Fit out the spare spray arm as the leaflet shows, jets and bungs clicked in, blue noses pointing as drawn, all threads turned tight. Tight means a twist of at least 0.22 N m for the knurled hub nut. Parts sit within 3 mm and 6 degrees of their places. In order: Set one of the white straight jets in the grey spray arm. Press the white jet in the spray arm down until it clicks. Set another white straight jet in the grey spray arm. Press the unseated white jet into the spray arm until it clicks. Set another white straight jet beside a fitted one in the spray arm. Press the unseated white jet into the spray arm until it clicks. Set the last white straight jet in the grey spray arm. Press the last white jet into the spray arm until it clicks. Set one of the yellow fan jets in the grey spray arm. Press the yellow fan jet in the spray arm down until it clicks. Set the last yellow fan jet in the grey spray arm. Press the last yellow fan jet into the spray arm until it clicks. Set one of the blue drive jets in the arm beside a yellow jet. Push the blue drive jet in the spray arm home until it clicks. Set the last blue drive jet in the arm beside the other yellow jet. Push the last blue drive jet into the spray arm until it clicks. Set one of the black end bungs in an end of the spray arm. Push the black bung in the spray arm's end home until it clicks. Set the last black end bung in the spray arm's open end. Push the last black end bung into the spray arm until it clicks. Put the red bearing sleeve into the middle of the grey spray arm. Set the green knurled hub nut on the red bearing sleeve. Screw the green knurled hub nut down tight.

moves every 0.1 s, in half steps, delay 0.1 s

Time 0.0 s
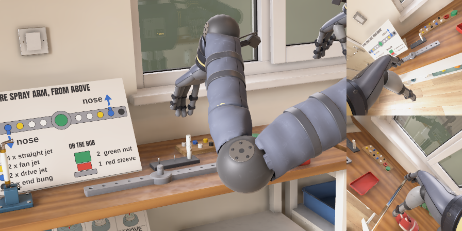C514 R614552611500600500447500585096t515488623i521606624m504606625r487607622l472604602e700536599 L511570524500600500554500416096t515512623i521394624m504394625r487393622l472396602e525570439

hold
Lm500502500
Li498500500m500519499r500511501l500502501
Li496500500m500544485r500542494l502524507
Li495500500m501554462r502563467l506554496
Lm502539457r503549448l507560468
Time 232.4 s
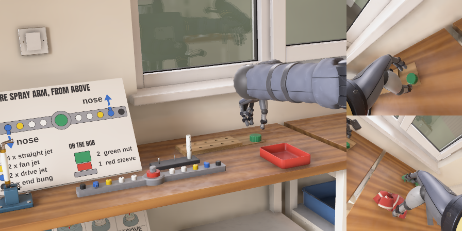C514 R664566628500600500482500598096t515488623i521606624m504606625r487607622l472604602e739551585 L563613654500600499555499416050t515486624i524421626m506420625r490460566l479461559e546558559

L499516499
L499532499501500501500
L500538500
L501534501
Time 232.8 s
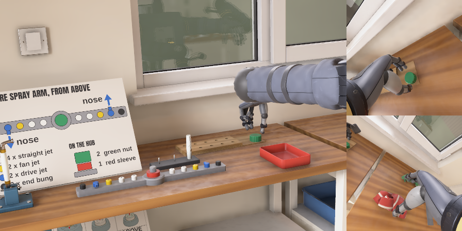C514 R664566628500600500482500598096t515488623i521606624m504606625r487607622l472604602e739551585 L563618654500600500555500416050t515486624i524421626m506420625r490460566l479461559e546560559

L500530500e504508502
L499524499
L500512500
L500504500
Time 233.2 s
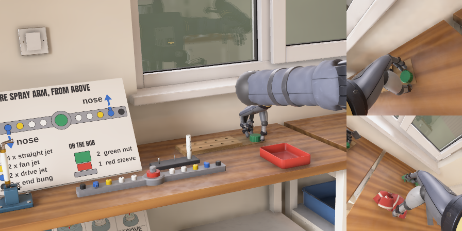C514 R664566628500600500482500598096t515488623i521606624m504606625r487607622l472604602e739551585 L563624654500600500555500416050t515486624i524421626m506420625r490460566l479461559e547562559

hold
Lt500495500i500505500m500504500
Lm500505500
Lt500495500i500506500m500505500
Lt500495500i500506500m500505500
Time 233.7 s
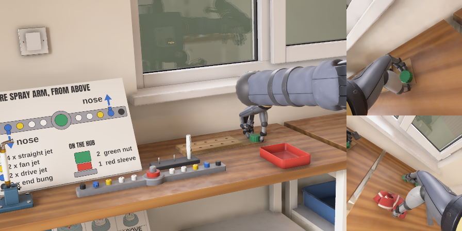C514 R664566628500600500482500598096t515488623i521606624m504606625r487607622l472604602e739551585 L563624654500600500555500416042t515482625i524426626m506424625r490460566l479461559e547563559

Lt500496500i500506500m500505500
Lt500496500i500506500m500505500
Lt501500500i500501500m500505500
Lt501493499i499503499m500502499
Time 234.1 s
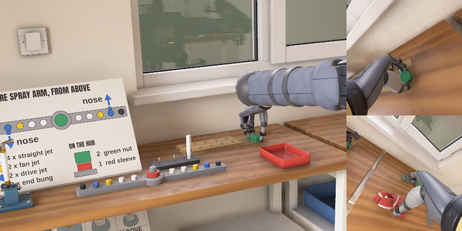C514 R664566628500600500482500598096t515488623i521606624m504606625r487607622l472604602e739551585 L563624654500600500555500416035t515480625i524431626m506429625r490460566l479461559e547563559

Lt501486497i499506498m500503498r500500497l500500498
Lt501480495i499509497m500506497
L500496500i499509498r500500497l501500497
L500476500i498510498m500508498r500500497
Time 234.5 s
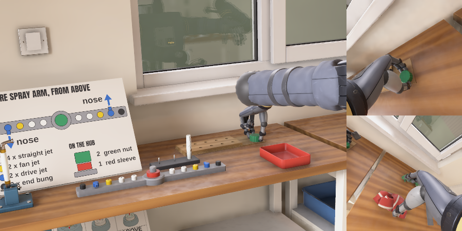C514 R664566628500600500482500598096t515488623i521606624m504606625r487607622l472604602e739551585 L563624654500600500555500416032t515478624i524431625m506429625r490460563l479461557e547563559

L499452499r500500497l501499498
L492432488501496499500r500500497l500500498
L482426473500492500500
L462448445500482500500r500499497l500500498e449472463
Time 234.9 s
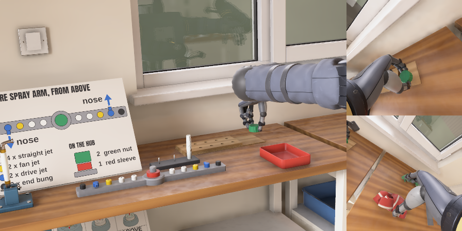C514 R664566628500600500482500598096t515488623i521606624m504606625r487607622l472604602e739551585 L562613653500600501557501418032t515477624i524431626m506429625r490460560l479461555e545559558

L443478422499474499500e435482446
L430494412499470499500e432488437
L427496412500468500500t501483496r499499498l500499498
L429498413500466500500
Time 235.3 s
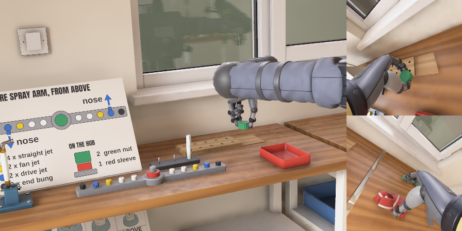C514 R664566628500600500482500598096t515488623i521606624m504606625r487607622l472604602e740551585 L549607636500600501572501430032t515478624i524431626m506429625r491459558l479460553e532554547

L427498415499464499500
L424500415497464500500r500498499l500499499
L423500416497464500500
L423500419499462499500e465490437
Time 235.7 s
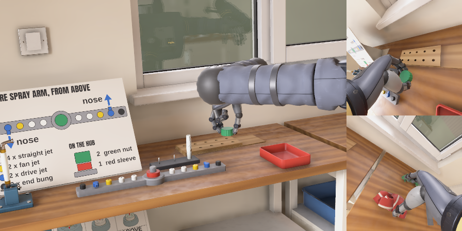C514 R664566628500600500482500598096t515488623i521606624m504606625r487607622l472604602e739551585 L533607617500600501587501451032t514478624i524431626m506429625r490457556l478459551e521554533

L423500422499462499500
L421500426499462501500
L421502429499462501500
L422502433499462499500
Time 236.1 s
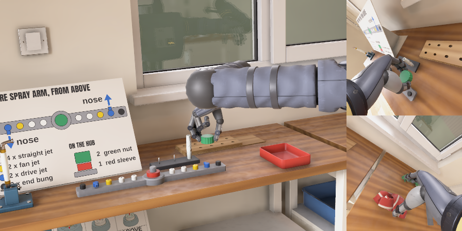C514 R664566628500600500482500598096t515488623i521606624m504606625r487607622l472604602e739551585 L516607600500600501598500479032t514478624i524431626m506429625r490457556l478458551e515553520

L422502436499462499500
L420502439500462500500
L421502443499462501500
L424504449499464501500e494492473
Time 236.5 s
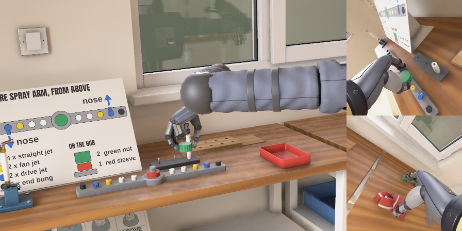C514 R664566628500600500482500598096t515488623i521606624m504606625r487607622l472604602e739551585 L499607586500600501600500508032t514478624i524431626m506429625r490457556l478458551e511553509

L426506454500466500500
L436504462500470500500
L448504469500476500500
L462504481500482500500
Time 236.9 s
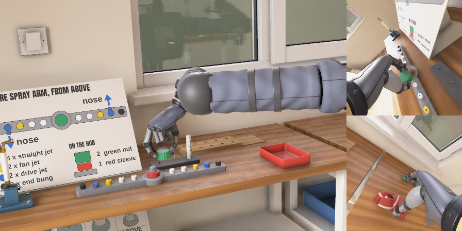C514 R664566628500600500482500598096t515488623i521606624m504606625r487607622l472604602e739551585 L484608576500600500595500532032t514478624i524431626m506429625r490457556l478458551e510552504

L472506488499488501500
L482504492499492501500
L489504494
L494502497500498500500
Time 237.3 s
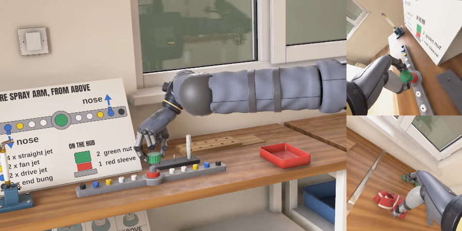C514 R664566628500600500482500598096t515488623i521606624m504606625r487607622l472604602e739551585 L478609573500600500592500540032t514478624i524431626m506429625r490457556l478458551e510553504

hold
L500500500
hold
L500500500
hold
L500500500
L500508503
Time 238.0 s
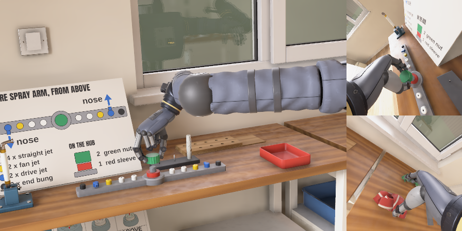C514 R664566628500600500482500598096t515488623i521606624m504606625r487607622l472604602e739551585 L477610573500600500592500540032t514478624i524431626m506429625r490457556l478458551e510553504

L500516503
L499518501
L499518501
L499516501
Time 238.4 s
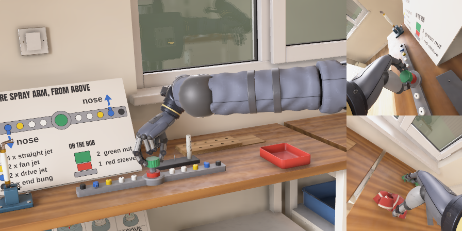C514 R664566628500600500482500598096t515488623i521606624m504606625r487607622l472604602e739551585 L477613574500600500592500540032t514478624i524431626m506429625r490457556l478458551e510554504

L500512500
L500508500
hold
L500500500
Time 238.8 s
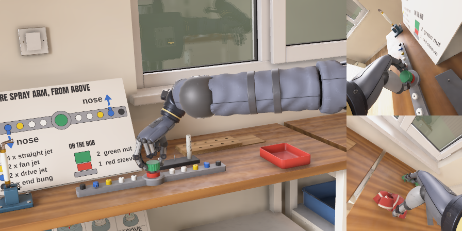C514 R664566628500600500482500598096t515488623i521606624m504606625r487607622l472604602e739551585 L477615574500600500592500540032t514478624i524431626m506429625r490457556l478458551e511554505

hold
L500502500t502480495i499512497m500510497
L500508500t502477494i499513496m500511496
L497512500500506500500t502476493
L497512500500540500500
L497512500500578500500i498512497
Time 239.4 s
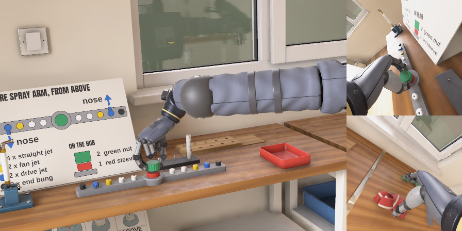C514 R664566628500600500482500598096t515488623i521606624m504606625r487607622l472604602e739551585 L477616574500600500592500539032t514478624i524432625m506430624r490457556l478458551e511554505

L497512500500596500500
L497512500499598499500
L497512500499598499500
L497512500500594500500
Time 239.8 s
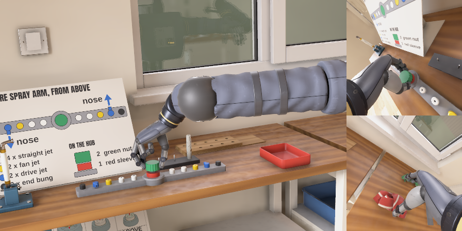C514 R664566628500600500482500598096t515488623i521606624m504606625r487607622l472604602e739551585 L477616574500600500597500476032t514478624i524433625m506431624r490457556l478458551e509552489

L497512497500586500500t504475493
L496512498500576500500
L496512498501566501500
L496512498500560500500
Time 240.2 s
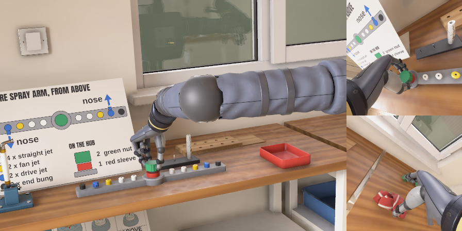C514 R664566628500600500482500598096t515488623i521606624m504606625r487607622l472604602e739551585 L477616574500600500563500422032t516479624i524432625m506431624r490457556l478458551e510550479

L497512500500556500500
L497512500500556500500
L497512500500558500500t500475494m500509498
L497512500499560501500
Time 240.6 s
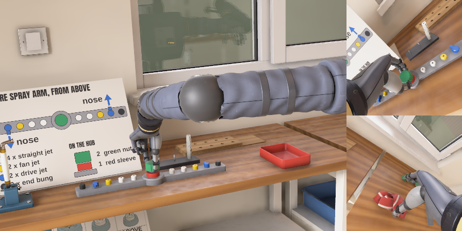C514 R664566628500600500482500598096t515488623i521606624m504606625r487607622l472604602e739551585 L477616574500600501525500403032t517478624i524432625m506431624r490457556l478458551e510550479

L497512500499564501500
L497512500500570500500
L496512501500582500500e497514575
L496512501500584500500t499481496i499509498m500507498e502516592
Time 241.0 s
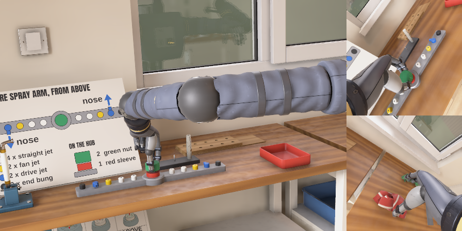C514 R664566628500600500482500598096t515488623i521606624m504606625r487607622l472604602e739551585 L477616574500600500478500403032t517478624i524432625m506431625r490457556l478458551e509552486

L496508501500554500500t499494499i500503499m500503499e504508562
L500504500t500501500i500499500m500499500
L501502499499504501500t500502500i500498500m500498500
L501500499500496500500t500503500i499497500m500497500
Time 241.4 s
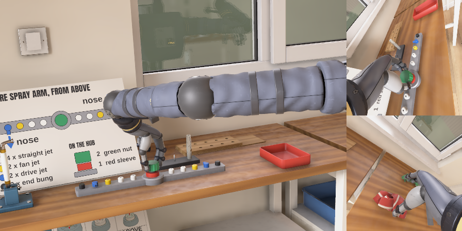C514 R664566628500600500482500598096t515488623i521606624m504606625r487607622l472604602e739551585 L477616574500600501442501419034t517480625i525431625m506430625r490457556l478458551e510554498

L500498500499464499500t500504500i500496500m500496500
L500498500499430499500t499503500i500494500m500495500r500502504l500501504
L500498497500420500500t499501500i500496500m500497500l500501503
L500498497501424501500r500502507l501502505
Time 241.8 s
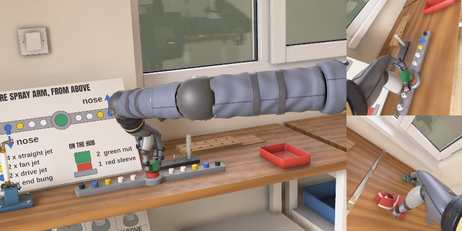C514 R664566628500600500482500598096t515488623i521606624m504606625r487607622l472604602e739551585 L477616574500600499465499406043t516483625i524426625m506425625r490457557l478459552e509552490

L501500501501434501500t499499500r500500504l500500503
L503500503501440499500r500500504l500500503
L501500501501444499500l500500502
L499500499500446500500r500500502
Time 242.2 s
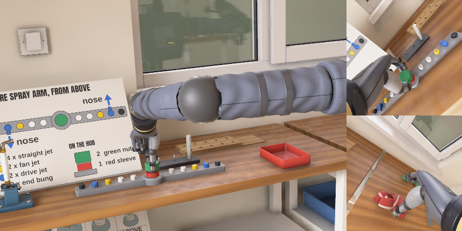C514 R664566628500600500482500598096t515488623i521606624m504606625r487607622l472604602e739551585 L477616574500600500516500401044t515483625i524424625m506424625r490459563l478460557e510550479

L499498499500446500500r500500502l501500501
L500498500500444500500l501500501
L500500500499438499500r500501501
L500500500500430500500l500501501
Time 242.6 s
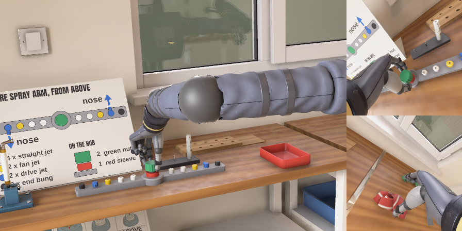C514 R664566628500600500482500598096t515488623i521606624m504606625r487607622l472604602e739551585 L477616574500600500554500416044t515483625i524424625m506424625r490459565l479460558e510550477

L500500503500422500500
L499500501500412500500
L500500500500406500500
L500500500500404500500e498508576
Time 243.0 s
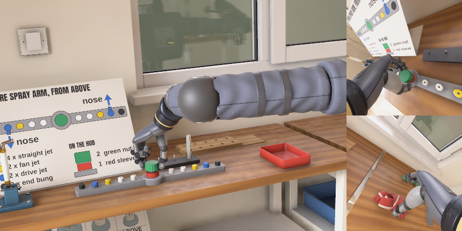C514 R664566628500600500482500598096t515488623i521606624m504606625r487607622l472604602e739551585 L477616574500600500591500460044t515483625i524424625m506424625r490460566l478461559e510551485

L500500500500402500500
L501498501500408500500
L503502500497440500500
L500502500497474500500
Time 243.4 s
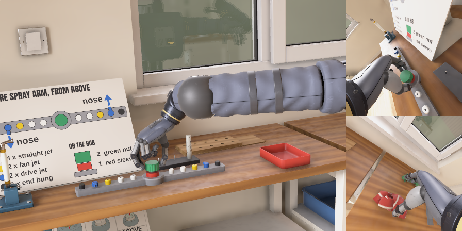C514 R664566628500600500482500598096t515488623i521606624m504606625r487607622l472604602e739551585 L477615574500600501596500529044t515483625i524424625m506424625r490460566l478461559e510554501

L499500499499492499500
hold
hold
hold
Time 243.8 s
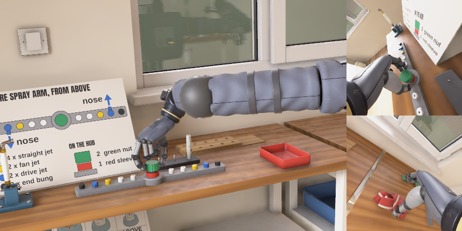C514 R664566628500600500482500598096t515488623i521606624m504606625r487607622l472604602e739551585 L477616574500600500591500541044t515483625i524424625m506424625r490460566l478461559e511554505

L499502499
Lt500495500i499504500m500503501
L499500496i499505500m500504501
Lt500495500i500505500m500505500
Lt500501500i500505500m500506500
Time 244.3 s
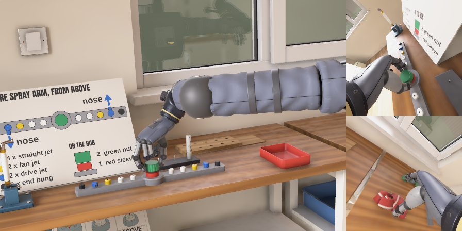C514 R664566628500600500482500598096t515488623i521606624m504606625r487607622l472604602e739551585 L477616574500600500591500540037t515480625i523428625m506427626r490460566l478461559e511554505

L500500500t500501500i500499500m500506500
Lt500493499i500502500m500502499
Lt501482496i499506498m500504497r500500498l501499498
Lt501479495i499508498m500506497r500500497
Lt501485497m500506498r500500497l501499497
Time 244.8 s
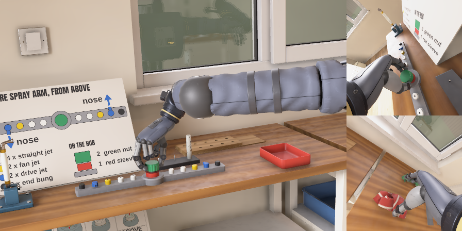C514 R664566628500600500482500598096t515488623i521606624m504606625r487607622l472604602e739551585 L477616573500600500591500540034t515479624i524429625m506429625r490460566l479461559e511554505

L497506500t501484496i499509498m500508498r500500497
L497510500500506500500r500500497l500500498
L497510500500540500500t502482496r500500497l500500498
L497510500499578499500t502480495i499510498m500509497r500500497l500500498
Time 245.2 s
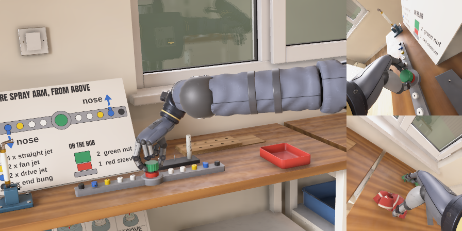C514 R664566628500600500482500598096t515488623i521606624m504606625r487607622l472604602e739551585 L477616574500600500592500539033t515478624i524429625m506430625r490460562l479460556e511554504

L499510499499596499500t503477494i499511498m500510497r500500497l500499498
L499510499500600500500t503476494l500499498
L500510500500598500500r500499498l500499498
L500510500500594500500i498512497
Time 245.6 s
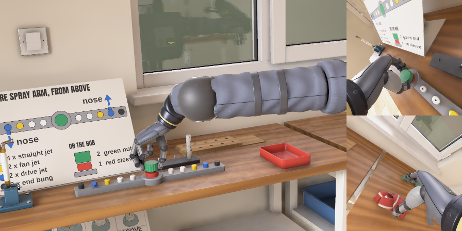C514 R664566628500600500482500598096t515488623i521606624m504606625r487607622l472604602e739551585 L476616573500600500597500475032t516477624i524429625m506430625r490460558l479459553e509552488

L500512500499586499500
L501512499499576499500r499499499l500499499
L501510499501566499500
L501510499501560499500
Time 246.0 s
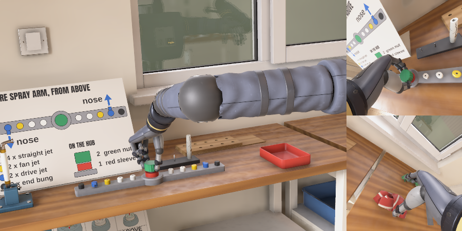C514 R664566628500600500482500598096t515488623i521606624m504606625r487607622l472604602e739551585 L476616574500600499563500422032t516477624i524429625m506430625r490459557l478458551e510550479

L501512499500558500500t501477493r500498499
L501512499500556500500
L503510500499556499500
L501510499497558500500
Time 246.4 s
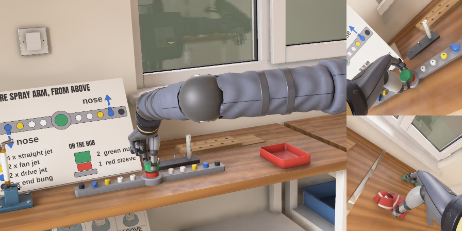C514 R664566628500600500482500598096t515488623i521606624m504606625r487607622l472604602e739551585 L476616574500600501525501403032t515477624i524429625m506430625r490457556l478458551e510550479

L501512499497566500500
L501510499499572499500
Re501500501 L501510499500582500500e498512574
L501510499500584500500t502483496i499509498m500508498e503514585
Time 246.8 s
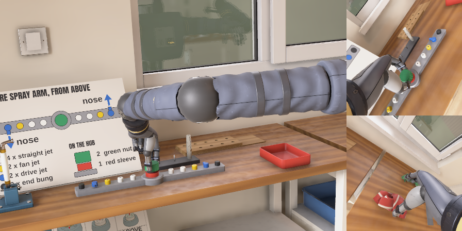C514 R664566628500600500482500598096t515488623i521606624m504606625r487607622l472604602e739551585 L476616574500600500478500402032t515477624i524429625m506430625r490457556l478458551e509552487

L503506500500556500500t501494499i500503499m500503499e504510562
L503502500t500501500i500499500m500499500
L503500497t500501500i500497500m500498500
L503498497499494499500t500502500i500496500m500497500
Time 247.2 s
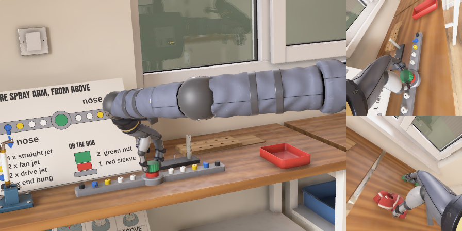C514 R664566628500600500482500598096t515488623i521606624m504606625r487607622l472604602e739551585 L476616574500600501442500419035t515478624i524428625m506429625r490457556l478458551e510554498

L501496499499462499500t500503500i500496500m500496500
L501498501499430501500i500499500
L501498499499420501500t500502500
L501498499500426500500i500500501r500501502l500501501
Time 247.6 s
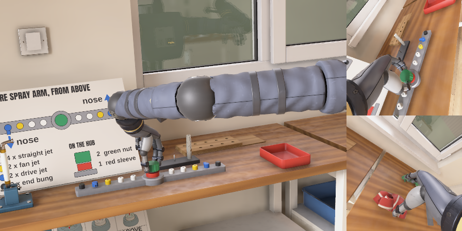C514 R664566628500600500482500598096t515488623i521606624m504606625r487607622l472604602e739551585 L477616574500600499466499406042t515481624i524424625m506425625r490457556l478458551e509552490

L500498500503434500500i500499500r500502506l500502503
L501500501503440500500r500502504l500501505
L500500500500444500500r500502506l501501503
L500500500500446500500r500501505l501502504
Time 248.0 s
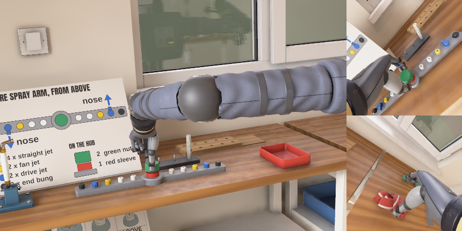C514 R664566628500600500482500598096t515488623i521606624m504606625r487607622l472604602e739551585 L477616574500600500516500401043t515482624i524424625m506424625r490459560l478459554e510550479

L500500500500446500500
L500500500500444500500r500500502l501501503
L500500500500438500500r500500501
L500500500500432500500
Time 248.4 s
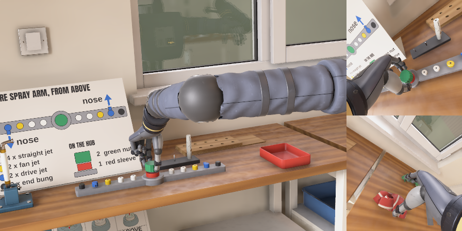C514 R664566628500600500482500598096t515488623i521606624m504606625r487607622l472604602e739551585 L477616573500600500554500416044t515482624i524424625m506424625r490460565l479461558e510550478

L500500500500422500500l500500501
L499500501500412500500
L499498501500406500500
L500500500500404500500e498510579
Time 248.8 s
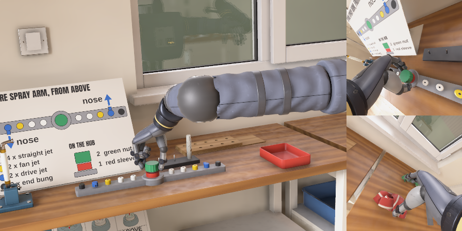C514 R664566628500600500482500598096t515488623i521606624m504606625r487607622l472604602e739551585 L477616573500600500591500459044t515482624i524424625m506424625r490460566l479461559e510551484

L500500500500402500500
L500498500499408499500
L503502500497438500500
L501502501497472500500
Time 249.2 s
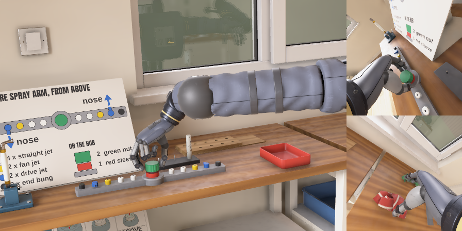C514 R664566628500600500482500598096t515488623i521606624m504606625r487607622l472604602e739551585 L477616573500600501596500529044t515482624i524424625m506424625r490460566l479461559e510554501

hold
L500498497
hold
L500500500
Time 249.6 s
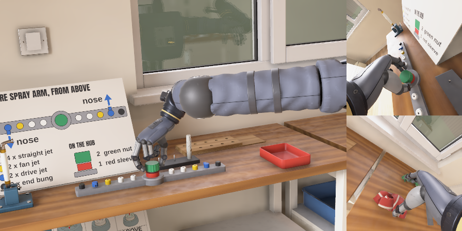C514 R664566628500600500482500598096t515488623i521606624m504606625r487607622l472604602e739551585 L477616573500600500591500541044t515482624i524424625m506424625r490460566l479461559e511555505

hold
hold
L500500497t500496500i500503500m500504500
Lt500495500i500504500m500505500
Li500504500
